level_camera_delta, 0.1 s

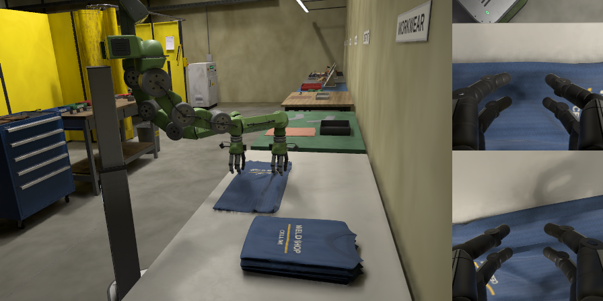R 235 573 1577, 0 100 0, -43 0 -90, 44, tips 18 -30 146, 18 30 147, -18 29 147, -18 -30 147. L 30 579 1642, 0 100 0, 32 0 95, 44, tips 18 30 146, 18 -30 147, -18 -30 147, -18 30 146. Base. Camera 1448, -1 28 96, 100 5 0

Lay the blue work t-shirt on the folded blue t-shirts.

R501505500500489500499t500500500i500500500m500500500r500500500 L500504497500497500501t500501500i500500500m500500500r500500500 B500500500
